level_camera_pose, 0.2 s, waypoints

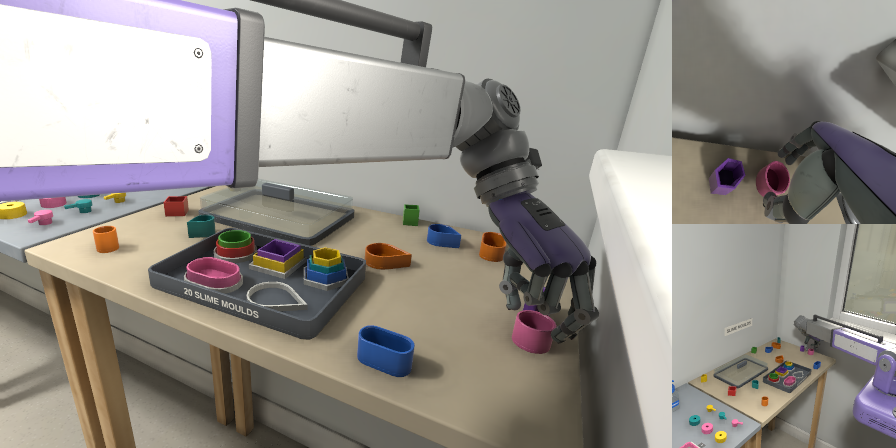R 236 253 383, 0 100 0, 51 0 -86, 47, tips 15 16 122, 23 79 123, 7 78 123, -8 32 78, -18 32 70. Base. Camera 293, 1 37 93, 100 -3 0
R559563346500600500551500414047t500500500i500500500m500500500r500500500l500500500 B500500500

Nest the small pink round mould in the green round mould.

R559565346500600500551500414039t500502500i500494500m500495500r500500499
